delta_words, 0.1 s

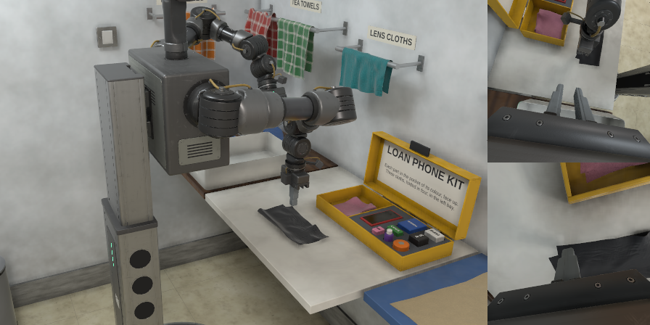R 176 836 1616, 0 100 1, 44 1 -90, 0. L 120 618 1816, 22 86 -45, -90 0 -44, 22. Base. Camera 1648, 0 39 92, 100 -1 0

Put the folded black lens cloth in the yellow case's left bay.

R left 2 up 20 near 29 tipaway 0 L near 1 B500500500
